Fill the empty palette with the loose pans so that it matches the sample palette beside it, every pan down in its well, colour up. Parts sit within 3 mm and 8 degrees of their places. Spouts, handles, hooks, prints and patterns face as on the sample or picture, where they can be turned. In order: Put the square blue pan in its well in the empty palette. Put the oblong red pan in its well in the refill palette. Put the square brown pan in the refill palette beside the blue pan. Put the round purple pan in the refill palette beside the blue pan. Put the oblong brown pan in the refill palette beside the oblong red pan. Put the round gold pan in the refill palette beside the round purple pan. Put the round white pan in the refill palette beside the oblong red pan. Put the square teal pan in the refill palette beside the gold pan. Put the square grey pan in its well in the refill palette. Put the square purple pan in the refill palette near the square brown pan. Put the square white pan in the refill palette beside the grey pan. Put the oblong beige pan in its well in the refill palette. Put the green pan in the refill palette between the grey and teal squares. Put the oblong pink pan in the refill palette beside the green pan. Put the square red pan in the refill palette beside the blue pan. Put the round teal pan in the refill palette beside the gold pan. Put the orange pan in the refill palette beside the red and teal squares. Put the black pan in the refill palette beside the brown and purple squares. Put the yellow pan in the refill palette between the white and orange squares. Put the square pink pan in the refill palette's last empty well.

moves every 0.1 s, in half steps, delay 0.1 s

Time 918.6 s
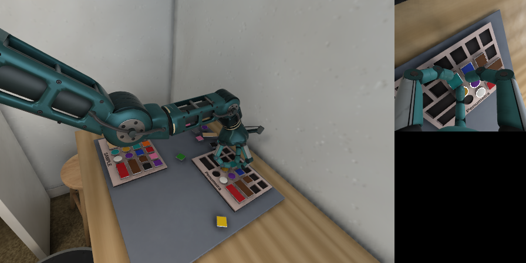C535 R545614362523592469456482412027t500477637i516509635m479512637e468556329

hold
hold
Rt500503499m503498499
Rt500501499m501499499
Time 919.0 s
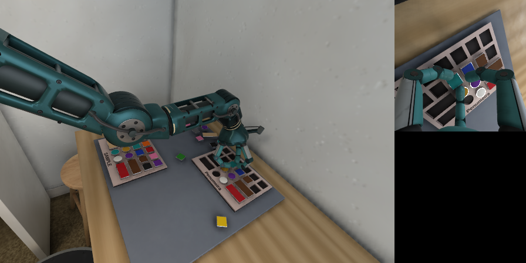C535 R545615362523592469456482412027t500477637i516509635m479512637e468556329

Rt500499500m499500500
R500500500t500498500i501501500m499501500
R500496500t500498500i502501500m498501500
R500490500
